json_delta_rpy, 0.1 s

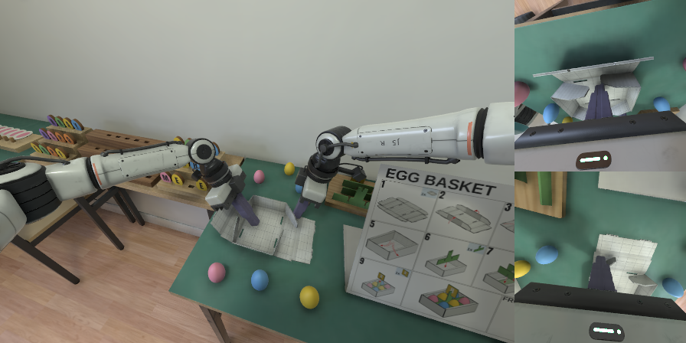R 535 -34 34, 4 17 -98, -99 13 -2, 0. L 494 91 19, -6 -51 -86, 99 -12 0, 0. Base. Camera 149 16 506, 75 14 -64, 19 -98 0

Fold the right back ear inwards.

{"right": {"position": {"x": -4.6, "y": 14.7, "z": 2.5}}}
